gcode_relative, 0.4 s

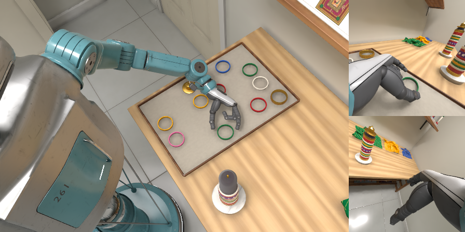R 527 -316 306, 0 0 -100, 99 15 0, 96, tips 15 -12 123, 21 106 124, 4 106 125. L 347 401 41, 24 -77 -60, -95 -30 0, 47, tips 16 -5 124, 15 -89 125, 6 -44 74. Base. Camera 536 -84 1119, -31 38 -87, 91 38 -15

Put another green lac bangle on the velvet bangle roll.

T2 G91 G1 X0.9 Y0.0 Z-26.1 A0.0 B0.0 C0.0 S46.7
